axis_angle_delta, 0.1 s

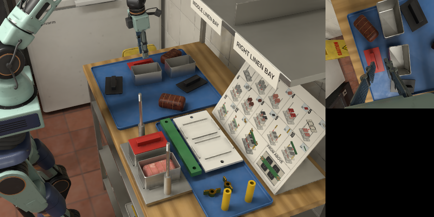R 564 245 99, 10 -1 -100, 0 -100 1, 32. Base. Camera 102 -1122 970, 29 72 -64, 93 -37 0

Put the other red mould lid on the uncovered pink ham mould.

position: -0.1 2.4 -1.8; rotation: 0.69 -0.71 0.12 0.6; gripper: 3.3
base: 0.0 0.0 0.0
